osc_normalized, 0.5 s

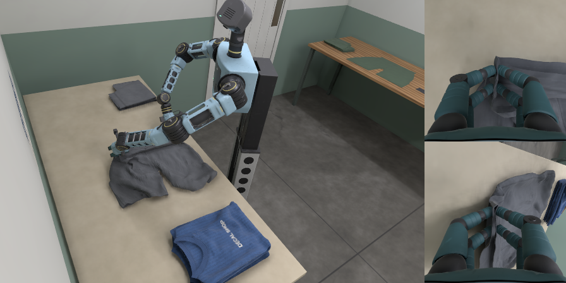R 313 -69 50, -30 57 -76, -37 67 64, 0, tips 18 -9 128, 19 7 127, -19 7 128, -19 -7 128. L 601 87 53, 29 -54 -79, -88 -47 0, 0, tips 19 9 128, 19 -6 127, -19 -8 128, -19 7 128. Base. Camera 306 1276 1148, -13 -76 -64, -99 7 12

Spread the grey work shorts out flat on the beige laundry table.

[-0.001, 0.008, 0.000, -0.005, -0.001, 0.000, 1.00, 0.000, 0.000, 0.000, 0.000, 0.000, 0.000, 0.000, 0.000, 0.000, 0.000, 0.000, 0.000, -0.003, 0.009, 0.001, -0.005, -0.001, 0.000, 1.00, 0.000, 0.000, 0.000, 0.000, 0.000, 0.000, 0.000, 0.000, 0.000, 0.000, 0.000, 0.000, 0.151, -0.285, 0.000]
